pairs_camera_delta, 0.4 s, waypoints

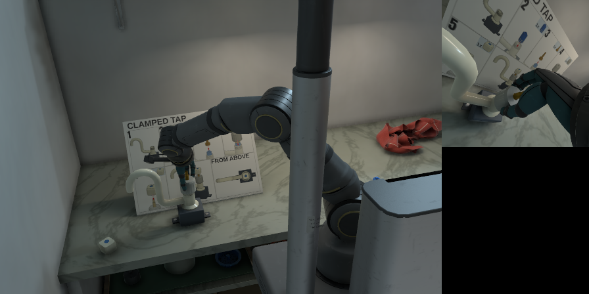R -99 102 1138, 6 89 46, 23 -46 86, 39, tips 12 10 105, 20 61 106, 5 62 105. Base. Camera 742, -6 -89 -46

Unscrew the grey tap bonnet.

position x=+0 y=+2 z=-2 rotation rx=-3.3 ry=-48.5 rz=-25.5 grip=-14 thumb thumb_x=+1 thumb_y=+17 thumb_z=-3 index index_x=-1 index_y=-10 index_z=-2 middle middle_x=+0 middle_y=-9 middle_z=-2 | base forward=+0 left=+0 turn_left=+0.0
